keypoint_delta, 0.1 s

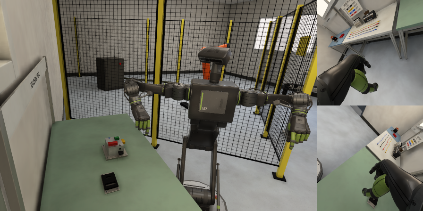R -56 457 886, -2 100 0, 57 1 -82, 34, tips 15 13 125, 15 81 126, 7 43 74, -10 40 66, -21 39 59. L 666 446 809, 0 100 1, 40 -1 92, 36, tips 15 -12 124, 15 -82 126, 7 -43 74, -10 -40 66, -22 -39 60. Base. Camera 680, 2 33 94, 100 -5 0

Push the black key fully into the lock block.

done
